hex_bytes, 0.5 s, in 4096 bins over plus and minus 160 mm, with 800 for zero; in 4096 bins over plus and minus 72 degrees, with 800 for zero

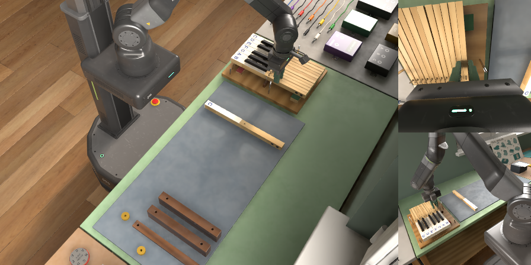R 281 1186 1043, 4 100 -3, -58 0 -81, 17. Base. Camera 1258, -1 83 56, 100 1 0

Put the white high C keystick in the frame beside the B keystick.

83E8E06327FB7FB7FFD98800800800
